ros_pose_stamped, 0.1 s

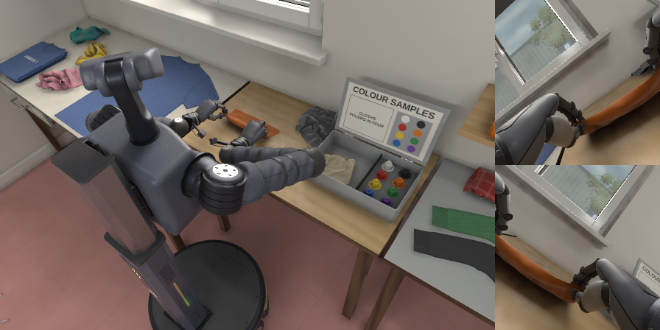R 515 15 51, 69 3 -72, 72 1 69, 0, tips 16 44 122, 23 59 125, 6 56 124, -10 43 56, -22 42 51. L 526 222 50, 68 -9 -72, -72 7 -69, 0, tips 17 -43 122, 23 -57 125, 6 -55 124, -10 -43 56, -22 -42 51. Base. Camera -259 -649 1006, 47 47 -75, 61 -79 -11
right_pose: {position: {x: 0.5147, y: 0.0149, z: 0.0510}, orientation: {x: 0.650, y: 0.663, z: 0.270, w: 0.254}}
right_gripper: {position: 0.0000}
right_thumb: {thumb_x: 0.0164, thumb_y: 0.0436, thumb_z: 0.1218}
right_index: {index_x: 0.0234, index_y: 0.0588, index_z: 0.1254}
right_middle: {middle_x: 0.0059, middle_y: 0.0563, middle_z: 0.1243}
right_ring: {ring_x: -0.0100, ring_y: 0.0429, ring_z: 0.0561}
right_little: {little_x: -0.0217, little_y: 0.0417, little_z: 0.0511}
left_pose: {position: {x: 0.5257, y: 0.2218, z: 0.0501}, orientation: {x: -0.622, y: 0.690, z: -0.283, w: 0.240}}
left_gripper: {position: 0.0000}
left_thumb: {thumb_x: 0.0168, thumb_y: -0.0429, thumb_z: 0.1221}
left_index: {index_x: 0.0234, index_y: -0.0571, index_z: 0.1250}
left_middle: {middle_x: 0.0062, middle_y: -0.0547, middle_z: 0.1241}
left_ring: {ring_x: -0.0101, ring_y: -0.0426, ring_z: 0.0562}
left_little: {little_x: -0.0217, little_y: -0.0417, little_z: 0.0512}
base: {forward: 0.0000, left: 0.0000, turn_left: 0.000}

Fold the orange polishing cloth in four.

right_pose: {position: {x: 0.5043, y: 0.0153, z: 0.0406}, orientation: {x: 0.654, y: 0.666, z: 0.262, w: 0.246}}
right_thumb: {thumb_x: 0.0177, thumb_y: 0.0565, thumb_z: 0.1165}
right_index: {index_x: 0.0217, index_y: 0.0488, index_z: 0.1218}
right_middle: {middle_x: 0.0051, middle_y: 0.0483, middle_z: 0.1203}
right_ring: {ring_x: -0.0101, ring_y: 0.0432, ring_z: 0.0558}
right_little: {little_x: -0.0213, little_y: 0.0417, little_z: 0.0515}
left_pose: {position: {x: 0.5153, y: 0.2223, z: 0.0394}, orientation: {x: -0.625, y: 0.693, z: -0.274, w: 0.232}}
left_thumb: {thumb_x: 0.0170, thumb_y: -0.0570, thumb_z: 0.1160}
left_index: {index_x: 0.0216, index_y: -0.0485, index_z: 0.1217}
left_middle: {middle_x: 0.0057, middle_y: -0.0477, middle_z: 0.1208}
left_ring: {ring_x: -0.0102, ring_y: -0.0429, ring_z: 0.0560}
left_little: {little_x: -0.0211, little_y: -0.0409, little_z: 0.0517}
base: {forward: 0.0000, left: 0.0000, turn_left: -0.001}
